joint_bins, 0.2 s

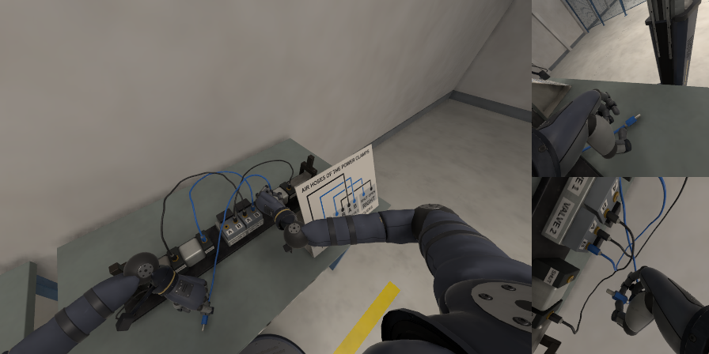R joints 46 45 -90 109 -40 -59 20, 573 -167 200, 88 -44 -19, 45 89 -3, 2, tips 18 34 106, 19 58 107, 6 45 63, -10 43 56, -22 42 51. L joints 22 45 -55 106 -99 74 111, 298 141 60, -13 5 -99, 40 92 0, 16, tips 17 -25 106, 17 -69 108, 6 -44 74, -10 -40 66, -21 -39 60. Torso joints 881. Base. Camera 129 -22 745, 68 -19 -71, -27 -96 0

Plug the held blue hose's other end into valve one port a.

128 128 128 127 128 128 128 0 128 128 128 128 128 128 128 128 128 128 128 128 128 128 128 128 128 128 129 126 127 130 43 128 128 128 128 128 128 128 128 128 128 128 128 128 128 128 128 128 128 128
